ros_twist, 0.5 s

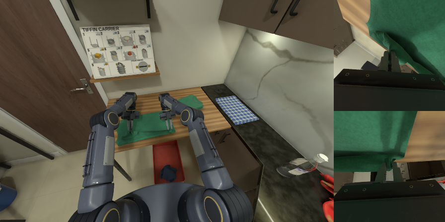R 535 -88 44, -63 -9 -77, 15 -99 0, 15. L 540 194 71, -64 13 -76, 38 -81 -45, 5. Base. Head -7 46. Camera 55 -9 724, 69 -8 -72, -12 -99 0

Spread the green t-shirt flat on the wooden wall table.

right_twist: {linear: {x: 0.018, y: -0.020, z: 0.009}, angular: {x: 0.00, y: -0.03, z: 0.00}}
right_gripper: {position: 0.044}
left_twist: {linear: {x: -0.001, y: 0.001, z: 0.000}, angular: {x: 0.00, y: 0.00, z: 0.00}}
left_gripper: {position: 0.007}
cmd_vel: {linear: {x: 0.000, y: 0.000}, angular: {z: 0.000}}
head: {pan: 0.00, tilt: 0.00}
